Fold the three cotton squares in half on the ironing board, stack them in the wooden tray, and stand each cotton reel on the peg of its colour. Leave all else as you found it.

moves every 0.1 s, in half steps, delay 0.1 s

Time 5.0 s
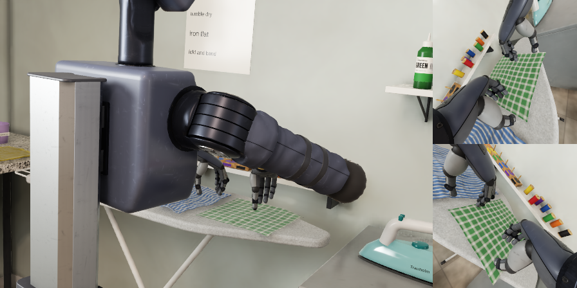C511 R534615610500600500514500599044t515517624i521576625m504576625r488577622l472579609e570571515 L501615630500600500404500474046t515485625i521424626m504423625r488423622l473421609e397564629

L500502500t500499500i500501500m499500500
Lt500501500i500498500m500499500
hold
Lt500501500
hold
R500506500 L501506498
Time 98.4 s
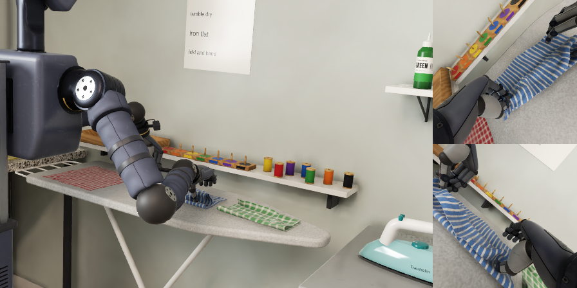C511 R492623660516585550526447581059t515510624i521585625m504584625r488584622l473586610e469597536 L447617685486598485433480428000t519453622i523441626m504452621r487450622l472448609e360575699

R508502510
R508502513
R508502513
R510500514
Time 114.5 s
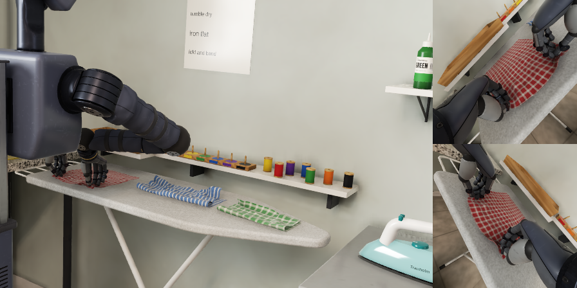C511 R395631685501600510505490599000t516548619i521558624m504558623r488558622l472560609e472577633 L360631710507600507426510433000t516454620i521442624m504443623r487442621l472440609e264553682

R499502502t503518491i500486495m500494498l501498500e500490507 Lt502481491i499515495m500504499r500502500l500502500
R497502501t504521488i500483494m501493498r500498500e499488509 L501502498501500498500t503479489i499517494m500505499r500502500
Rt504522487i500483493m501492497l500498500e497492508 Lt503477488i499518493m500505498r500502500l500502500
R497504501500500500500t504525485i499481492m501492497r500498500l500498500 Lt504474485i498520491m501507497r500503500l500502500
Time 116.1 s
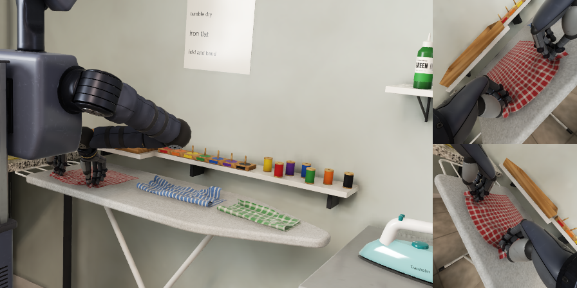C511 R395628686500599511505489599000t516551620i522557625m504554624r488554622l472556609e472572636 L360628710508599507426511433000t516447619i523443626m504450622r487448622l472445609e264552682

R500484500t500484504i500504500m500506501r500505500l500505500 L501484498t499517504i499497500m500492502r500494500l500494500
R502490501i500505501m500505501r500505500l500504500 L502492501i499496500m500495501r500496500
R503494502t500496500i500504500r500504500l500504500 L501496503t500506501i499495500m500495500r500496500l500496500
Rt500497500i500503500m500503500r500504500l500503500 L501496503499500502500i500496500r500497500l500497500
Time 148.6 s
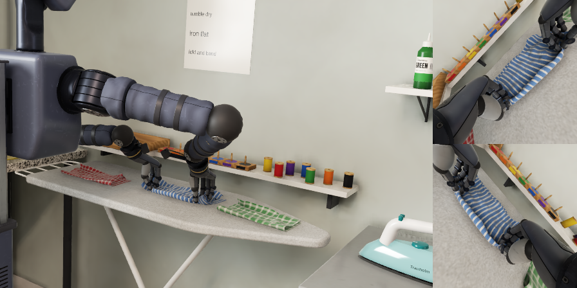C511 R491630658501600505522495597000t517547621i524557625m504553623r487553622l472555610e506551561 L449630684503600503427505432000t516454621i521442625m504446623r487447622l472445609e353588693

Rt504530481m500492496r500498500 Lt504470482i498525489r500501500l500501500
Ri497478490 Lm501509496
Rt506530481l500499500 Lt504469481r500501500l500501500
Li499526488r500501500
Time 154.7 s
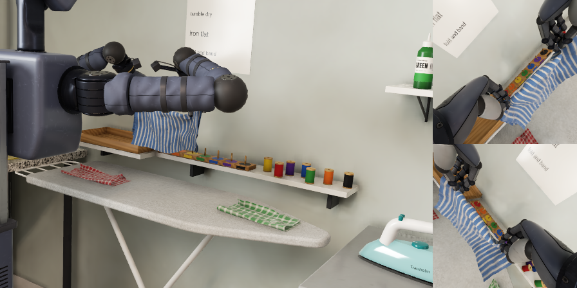C511 R481560670508599512521487597000t517548621i523558625m503552623r487551622l472553610e508533569 L440560696507599511427513432000t516454621i521442626m505447624r487450622l472448609e352544710

hold
hold
hold
hold
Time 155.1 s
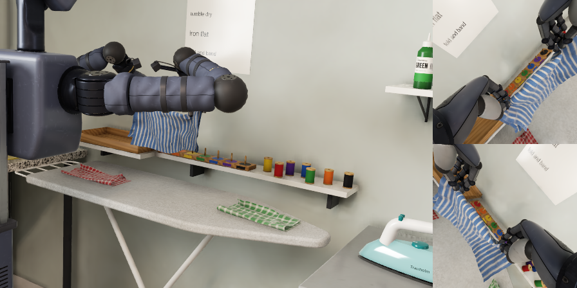C511 R481561669507599512521487597000t517548621i523558625m503552623r487551622l472553610e508533569 L440561696507599511427513432000t516454621i521442626m505447624r487450622l472448609e352544710

hold
hold
hold
hold
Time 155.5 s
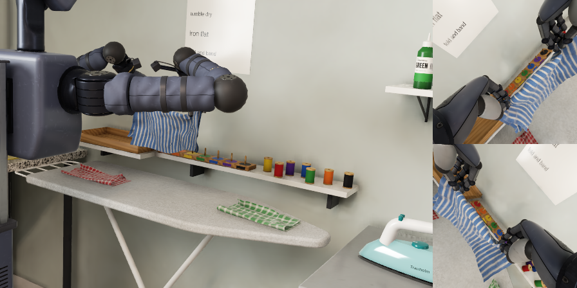C511 R481561669507599512521487597000t517548621i523558625m503552623r487551622l472553610e508533569 L440561696507599511427513432000t516454621i521442626m505447624r487450622l472448609e352544710

hold
hold
hold
hold
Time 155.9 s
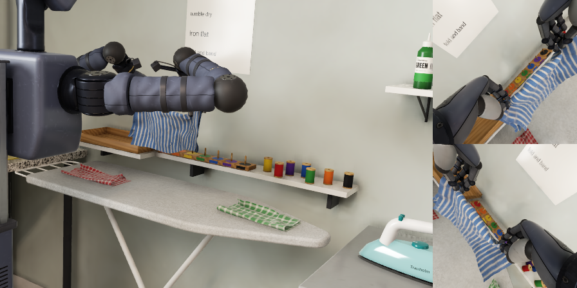C511 R481560669507599512521487597000t517548621i523558625m503552623r487551622l472553610e508533569 L440560696507599511427513432000t516454621i521442626m505447624r487450622l472448609e352544710

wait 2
B503500507
B510500522
R499500504 B517501539
L498504511 B520501547
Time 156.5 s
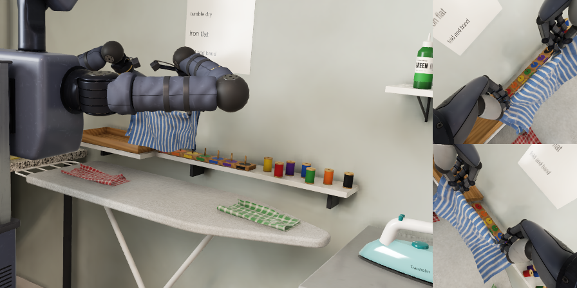C511 R478560679507599513515486598000t517548621i523558625m503552623r487550622l472553610e511533581 L435560703506599512432513428000t516454621i521442626m505447624r487450622l472448609e346544713

R497502512 B517501542
R496500502 Lt505468481 B511500526
hold
R504494483 L504492483503500499500m500510495r500501500
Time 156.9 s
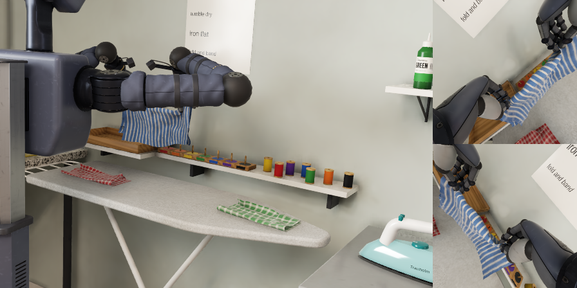C511 R471561696506599512507488599000t517548621i523558625m503552623r487550622l472553610e513533598 L427561716505599512438513422000t516454621i521442626m505446624r487450622l472448609e338544715

Lt505468480i498527487l500501500
hold
hold
R497502505
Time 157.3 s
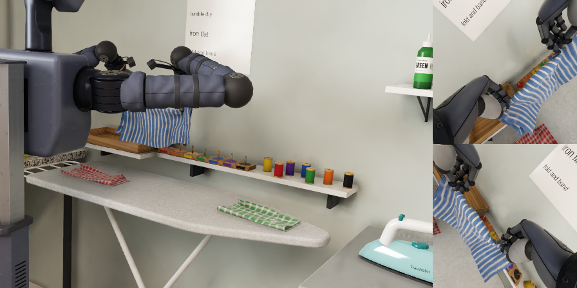C511 R473560693506599513507487599000t517548621i523558625m503552623r487550622l472553610e513533598 L428560713506599513438514423000t516454622i522442626m504446624r487451622l472449609e338544715

hold
hold
hold
hold
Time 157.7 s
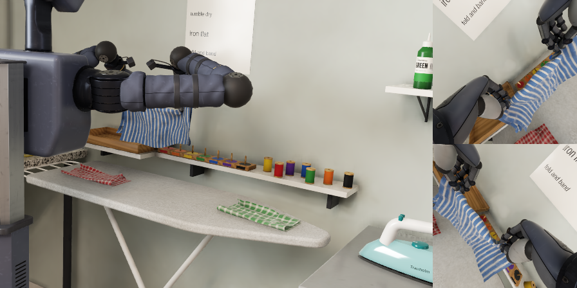C511 R472560693506599513507487599000t517548621i523558625m503552623r487550622l472553610e513533598 L428560713506599513438514423000t516454622i522442626m504446624r487451622l472449609e338544715

hold
hold
hold
hold
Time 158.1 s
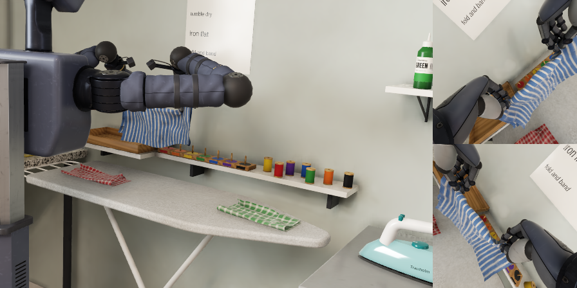C511 R472561693506599513507487599000t517548621i523558625m503552623r487550622l472553610e513533598 L428560714506599513438514423000t516454622i522442626m504446624r487451622l472449609e338544715

hold
hold
hold
hold
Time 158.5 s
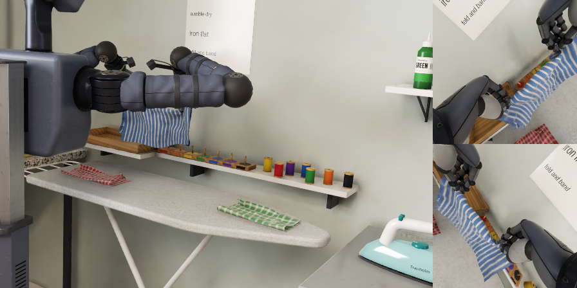C511 R472561693506599513507487599000t517548621i523558625m503552623r487550622l472553610e513533598 L428560714506599513438514423000t516454622i522442626m504446624r487451622l472449609e338544715

hold
hold
hold
hold
R490498508 L492498509
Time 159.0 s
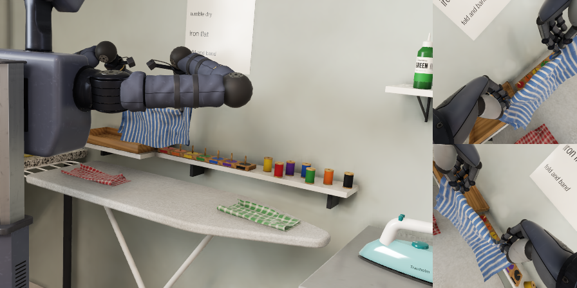C511 R472560693506599513507487599000t517548621i523558625m503552623r487550622l472553610e513533598 L428560714506599513438514423000t516454622i522442626m504446624r487451622l472449609e338544715

R483494515501502498500 L484494518
R479492522 L479494525501502498500
R475494524 L478494526
R475494527501502498500 L476494530503502499500
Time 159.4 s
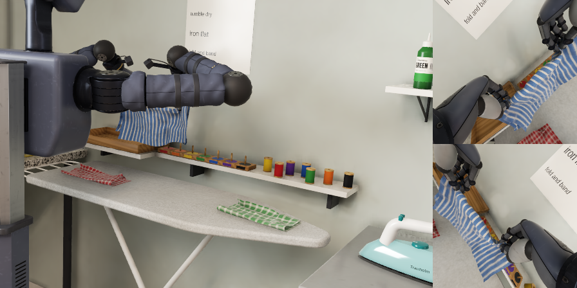C511 R469559697506599513508487599000t517548621i523558625m503552623r487550622l472553610e512532605 L425559718506599513438514423000t516454622i522442626m504446624r487451622l472449609e333545715

R474492529503502499500 L475492531503502499500
R473492530503502499500 L474494533501502498500
R472494532504502498500 L474494536501502498500
R470494535504502498500 L471494541504502498500
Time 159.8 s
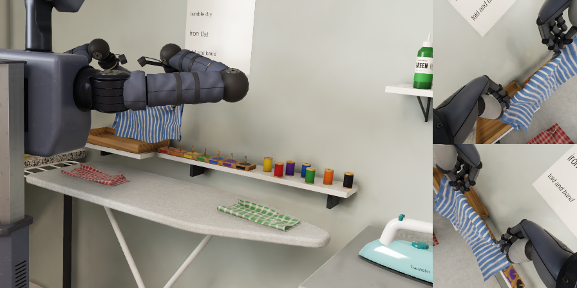C511 R463558703508599514509485598000t517548621i523558625m503552623r487550622l472553610e510530614 L419558725507599514437516424000t517454622i522442626m504446624r487451622l472449609e326545716

R469494540504504498500 L470494543504502498500
R468494541 L472494544504502498500
R470496543504502498500 L472494546504504498500
R472496544504502498500 L471496548
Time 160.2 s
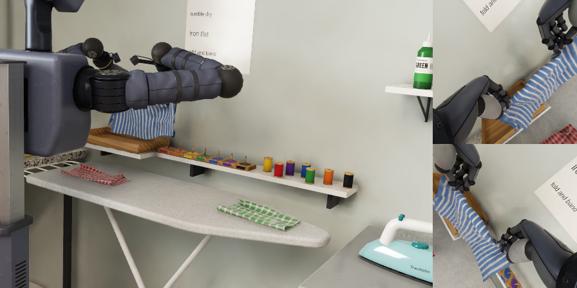C511 R457557711509598516511483598000t517548621i523558625m503552623r487550622l472553610e507529623 L414557733509598517436519426000t517454622i522442626m504446624r487451622l472449609e320546715

R470496543504504498500 L473496549502502497500
R471496545504504498500 L473496549504502498500e467498495
R469498547504502498500 L473498549504502498500
R471498548505502496500 L475498550505502496500
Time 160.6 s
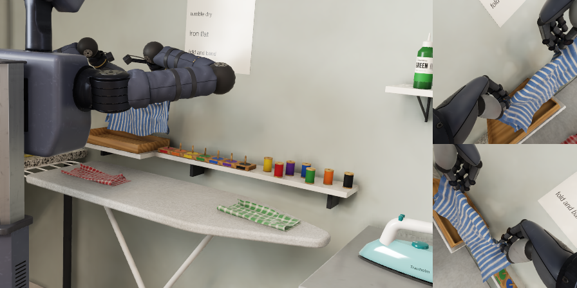C511 R450556722511598518513480597000t517548621i523558625m503552623r487550622l472553610e500527637 L407556746511598519434522428000t517454622i522442626m504446624r487451622l472449609e311547714

R472498546507502497500 L475498553505504496500
R474498547506502499500 L475498553504504498500
R474500547504504498500 L476500551504502498500
R475500546505504496500 L476500551505502496500
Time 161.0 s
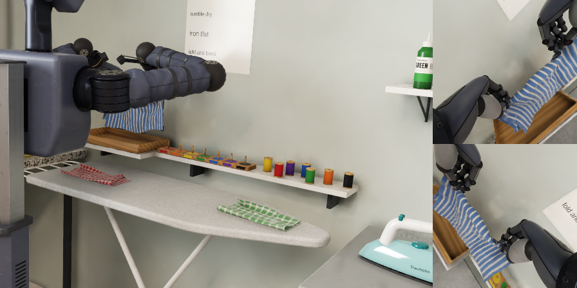C511 R445556732513597521514477596000t517548621i523558625m503552623r487550622l472553610e495527644 L403556756513597521433525430000t517454622i522442626m504446624r487451622l472449609e307548713

R477500547507502497500 L478500552505502496500
R477502547506502499500 L479502551505502496500
R481502547506502499500 L482504550507502497500
R483504548507502497500 L483504551506502499500
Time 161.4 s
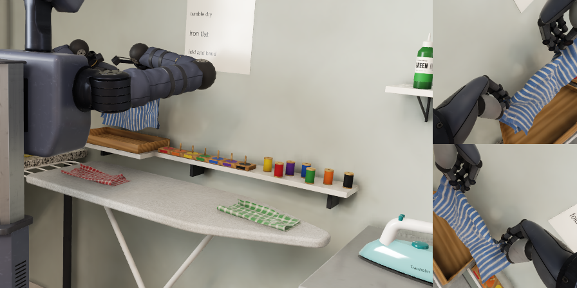C511 R439556744516596524516473595000t517548621i523558625m503552623r487550622l472553610e485527654 L397556769517595525433529432000t517454622i522442626m504446624r487451622l472449609e304549712

R486506548507502497500 L486504551506502499500
R487506546507502497500 L490506548505502496500
R488506545507502497500 L491508547505502496500
R489508543506502499500 L491508547507502497500
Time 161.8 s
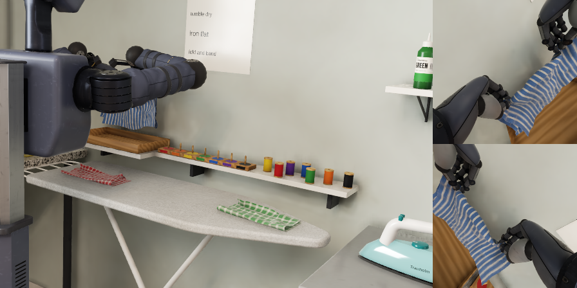C511 R436557755518594528517469593000t517548621i523558625m503552623r487550622l472553610e478528660 L395557780519594528432533434000t517454622i522442626m504446624r487451622l472449609e306550713

R490508541504502498500 L492508545
R493508541505502496500 L494508542506500499500e512498503
R495508537507502497500 L495506537506500499500e511498502
R495506533506500499500 L494506534506502499500e511500502
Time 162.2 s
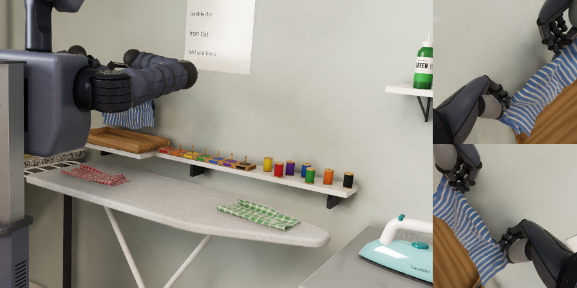C511 R435559764521593531518465592000t517548621i523558625m503552623r487550622l472553610e471529664 L393559790520593531432536436000t517453622i522442626m504446624r487451622l472449609e308550713

R495506530506500499500 L496506531504502498500e512500503
R496506528 L498506529504500498500
R497506522503502499500 L498506525504500498500
R497502512 L498502513
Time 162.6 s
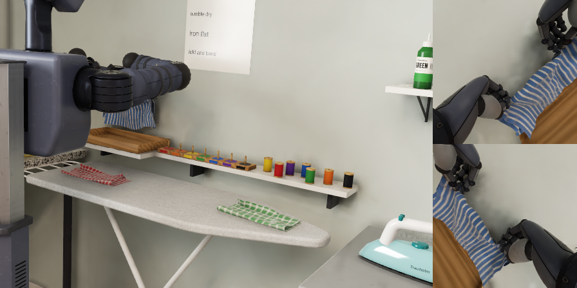C511 R434560770521592533518463591000t517548621i523558625m503552623r487550622l472553610e467530666 L392560797522592533432539438000t517453622i522442626m504446624r487451622l472449609e310550714

R501500503501500498500
L501498498
hold
hold
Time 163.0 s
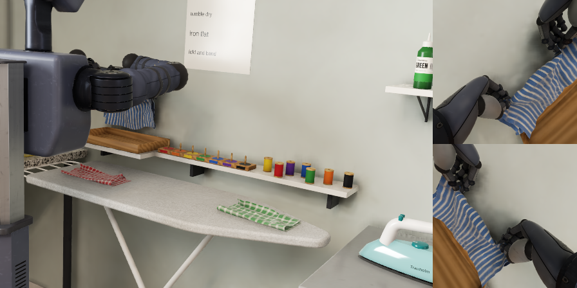C511 R434561772522591534518462591000t517548621i523558625m503552623r487550622l472553610e466531667 L392561798522591534432540438000t517453622i522442626m504446624r487451622l472449609e311550714

hold
hold
hold
hold
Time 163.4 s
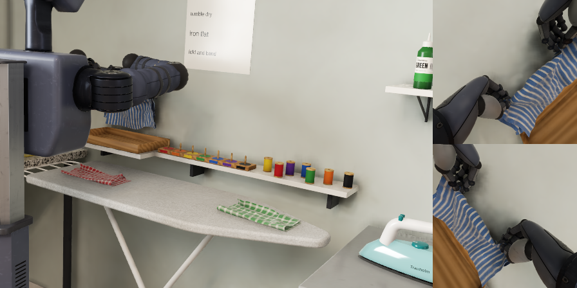C511 R434561772522591534518462591000t517548621i523558625m503552623r487550622l472553610e466531667 L392561799522591534432540438000t517453622i522442626m504446624r487451622l472449609e311550714

hold
hold
hold
R503504495 L503504495
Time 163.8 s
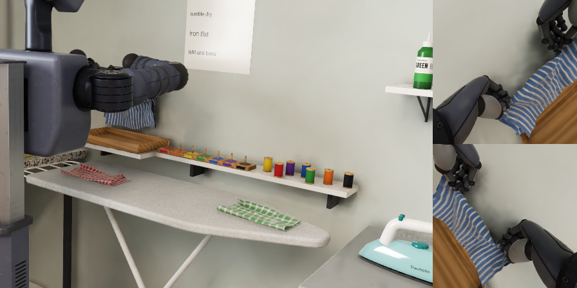C511 R434561772522591534518462591000t517548621i523558625m503552623r487550622l472553610e466531667 L392561798522591534432540438000t517453622i522442626m504446624r487451622l472449609e311550714

R508510491 L508510491
R511514490 L511514490
R513516492 L511516490
R506520494 L509520494
